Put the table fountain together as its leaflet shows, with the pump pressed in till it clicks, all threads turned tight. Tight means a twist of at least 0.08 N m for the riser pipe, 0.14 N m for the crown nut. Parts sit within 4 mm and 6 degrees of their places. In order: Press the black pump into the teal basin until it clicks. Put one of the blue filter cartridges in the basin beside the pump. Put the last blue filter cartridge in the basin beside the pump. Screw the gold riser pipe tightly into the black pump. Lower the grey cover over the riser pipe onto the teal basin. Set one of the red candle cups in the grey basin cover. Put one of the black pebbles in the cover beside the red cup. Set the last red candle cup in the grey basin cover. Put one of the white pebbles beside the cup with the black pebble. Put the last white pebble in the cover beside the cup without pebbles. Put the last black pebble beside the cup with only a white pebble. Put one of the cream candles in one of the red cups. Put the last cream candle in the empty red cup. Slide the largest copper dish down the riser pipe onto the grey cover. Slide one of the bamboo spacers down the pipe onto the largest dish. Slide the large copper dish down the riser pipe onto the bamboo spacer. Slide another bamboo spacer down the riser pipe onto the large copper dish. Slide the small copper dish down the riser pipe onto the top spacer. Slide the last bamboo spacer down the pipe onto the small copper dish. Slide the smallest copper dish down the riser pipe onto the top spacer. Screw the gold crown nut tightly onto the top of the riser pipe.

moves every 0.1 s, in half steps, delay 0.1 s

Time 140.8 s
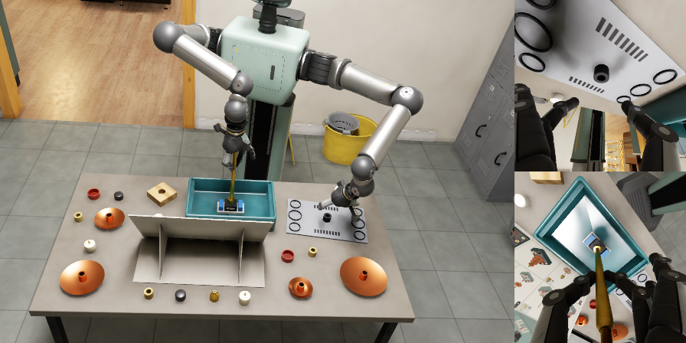C539 R505746557504600505574494567007t500487644i523578645m500511646r477578645e444652595 L597781553480586547409501458063t500541645i523400631m500460647r477398629e641679576

R499502503500606500500
R499502503500608500500m500468481e484504503
R499502503500606500500e489500505
R499502503500606500500
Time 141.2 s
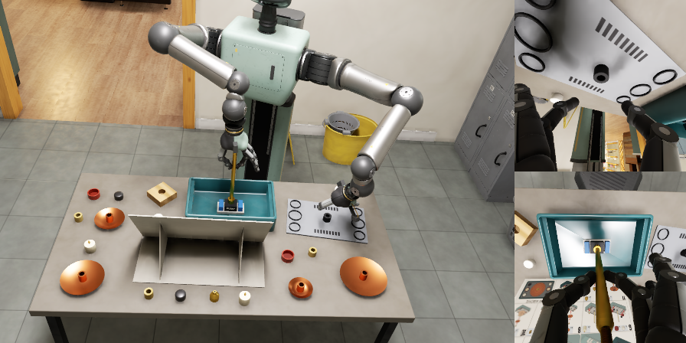C539 R505746557506600501600494495007t500487644i523578645m500511646r477578645e441653596 L597781553480586546409501459063t500541645i523400631m500460647r477398629e641679576

R499502503500610500500e492502502
R499502503500610500500e499492503
R500502504500608500500e501494502
R500502504500606500500e504496500
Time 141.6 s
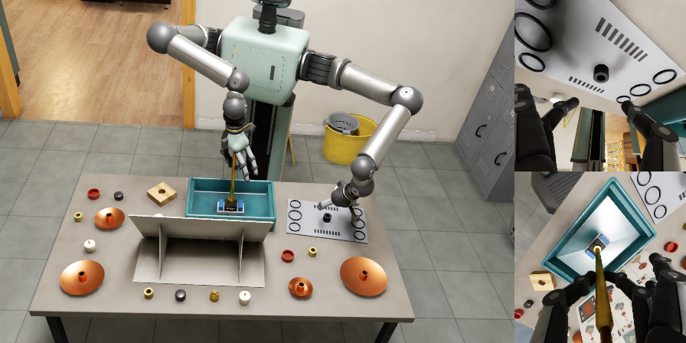C539 R505746557505600497565495424007t500487644i523578645m500511646r477578645e440654596 L597781553480586547409501459063t500541645i523400631m500460647r477398629e641679576

R499502503500600500500
R499502503500562500500
hold
hold
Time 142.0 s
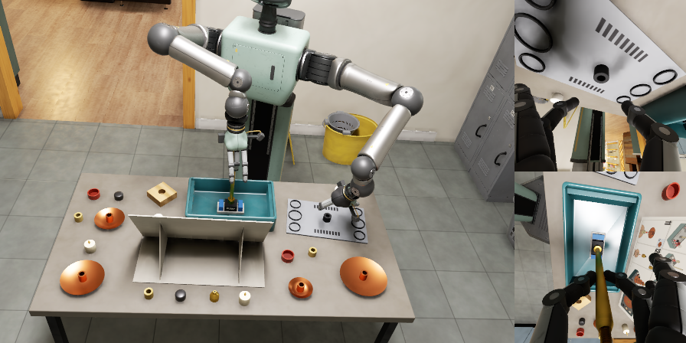C539 R505746557502600495523495403007t500487644i523578645m500511646r477578645e441654595 L597781553480586547409501459063t500541645i523400631m500460647r477398629e641679576

hold
R499502503500498500500t500510496m500483492
R498502501500496500500t500499500m500499500
R500502500500494500500m500501500
R500502500500488500500
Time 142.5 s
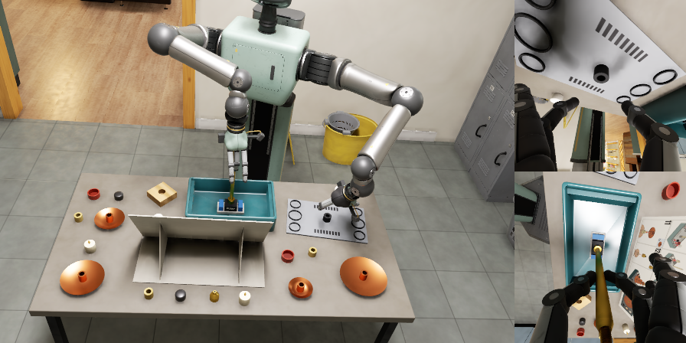C539 R505746557502600495525495403010t500485645i523578645m500512647r477578645e441654595 L597781553480586547409501459063t500541645i523400631m500460647r477398629e641679576

R500502500503452501500t500500499e511486504
R500500500504414505500t500499500m500501500
R501500502505396506500t500496500i500502499m500505500r500502499
R501500502503392505500t500493500i500513493m500508500r500512494e529474504
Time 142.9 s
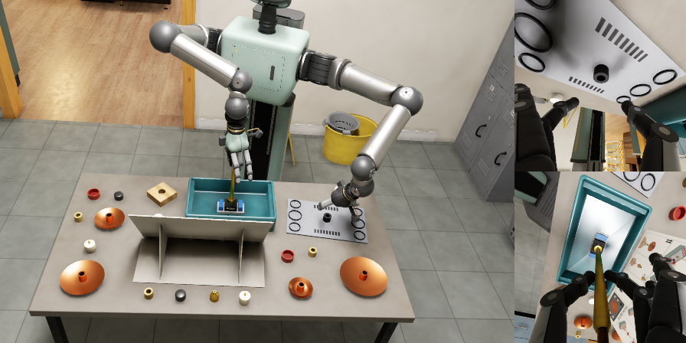C539 R505746557502600499564498423013t500483645i523578645m500514647r477578645e445651596 L597781553480586547409501459063t500541645i523400631m500460647r477398629e641679576

R499502503502394504500t500492500i500516491m500506500r500514492
R498500505501392502500t500496500i500518488r500517490e519472511
R497500504500392500500t500499500i500513491r500514490
R499500503500392500500t500501500i500509493r500510493
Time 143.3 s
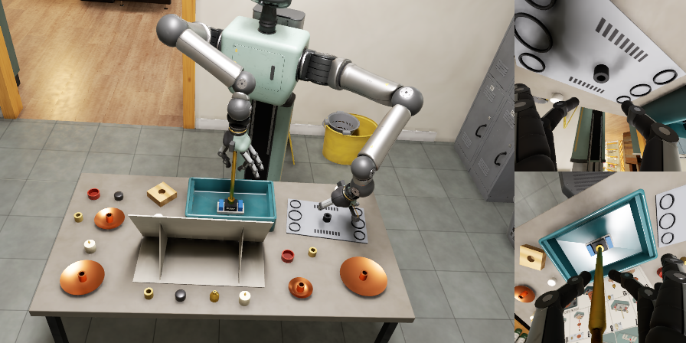C539 R505746557500600501600500503026t500477645i523597634m500520647r477596634e449645598 L597781553480586547409501459063t500541645i523400631m500460647r477398629e641679576

R499502503500394500500i500505496r500506495e517472512
R500502504500392500500
R497500504499392498500
R497500504500392500500e517474517
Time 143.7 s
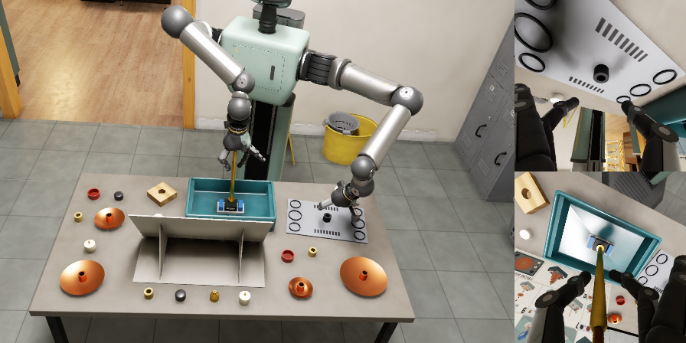C539 R505746558500600500568500574025t500477645i523602630m500520647r477602630e452639601 L597781553480586547409501459063t500541645i523400631m500460647r477398629e641679576

R497500504500392500500
R499500503500392500500
R497500504500394500500e523474516
R496502502500392500500
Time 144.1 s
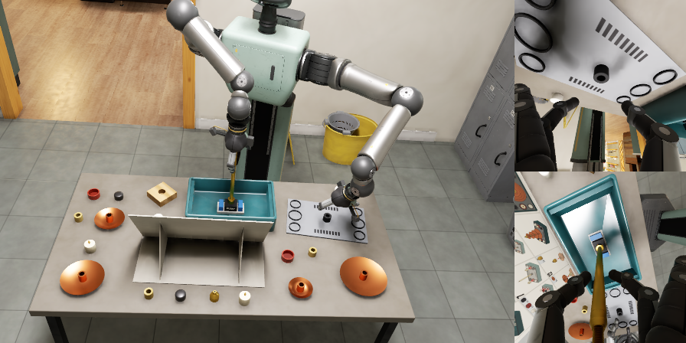C539 R505746558500600501504499600025t500477645i523602629m500520647r477602630e457634604 L597781553480586547409501459063t500541645i523400631m500460647r477398629e641679576

R496502502499392498500
R499502503499392498500
R496500502500394500500e513490509
R496500502500394500500e504498503
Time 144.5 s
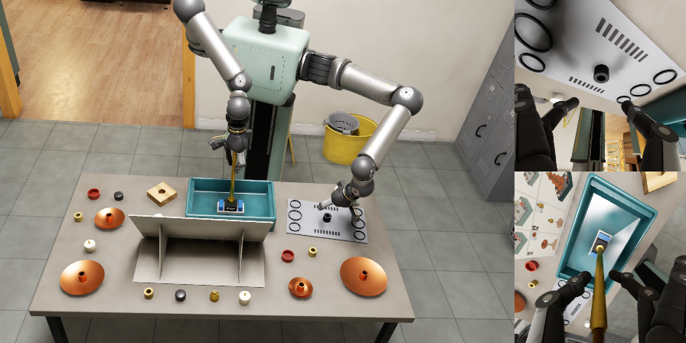C539 R505746558500600500430500572025t500477645i523602630m500520647r477602630e461630607 L597781553480586547409501459063t500541645i523400631m500460647r477398629e641679576

R498500501500394500500e497500499
R498500501500394500500e496502497
R498502501500394500500e496502497
R499502503500394500500e503500501
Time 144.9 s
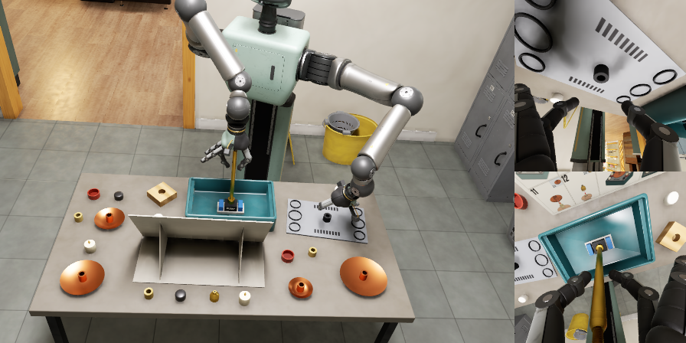C539 R504746557500600501400500501025t500477645i523602630m500520647r477602630e461631607 L597781553480586547409501459063t500541645i523400631m500460647r477398629e641679576

R501502502499392498500e500500500
R501500502500390500500
R498500501500392500500
R498500501500400500500
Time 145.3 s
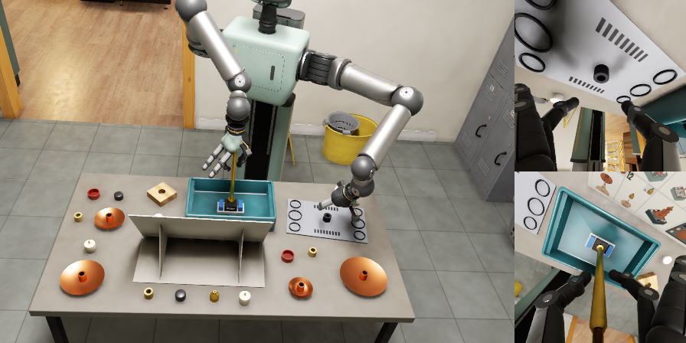C539 R504746557500600501431501428025t500477645i523602630m500520647r477602630e464629608 L597781553480586547409501459063t500541645i523400631m500460647r477398629e641679576

R499502503500438500500
hold
R497502504499498498500
hold
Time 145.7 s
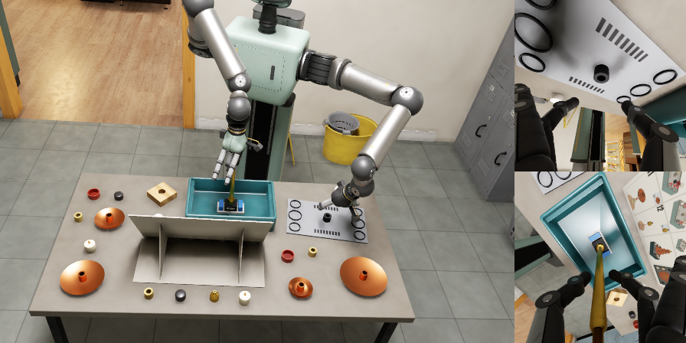C539 R505746557500600501462501407025t500478645i523602630m500520647r477602630e466628609 L597781553480586547409501459063t500541645i523400631m500460647r477398629e641679576

R499500503
hold
hold
R499502503500502500500t500503500m500496500
R499502503500504500500t500505500m500495500
